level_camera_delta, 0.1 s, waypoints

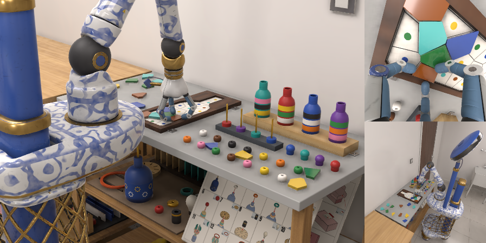R -25 691 1801, 2 99 11, 73 -9 68, 42, tips 0 -28 133, 25 15 133, -25 15 133. Base. Camera 708, 0 36 93, 100 0 0

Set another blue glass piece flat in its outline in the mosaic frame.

R504499503499499500503t500498500i501500500m497501500 B500500500
